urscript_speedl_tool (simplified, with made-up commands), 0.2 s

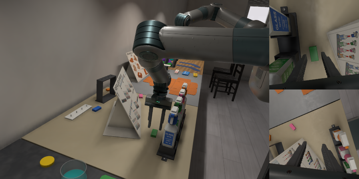R 243 238 1121, -10 99 12, 63 15 -76, 51. L 152 512 822, 0 100 0, -96 0 28, 48. Base. Camera 563, 3 36 93, 100 -9 0

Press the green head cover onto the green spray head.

right: speedl(in_tool([0.000, 0.000, 0.000, 0.00, 0.00, 0.00]), a=5)
right: rq_move(154)
left: speedl(in_tool([0.000, 0.000, 0.000, 0.00, 0.00, 0.00]), a=5)
left: rq_move(160)
set_base([0.000, 0.000, 0.00])
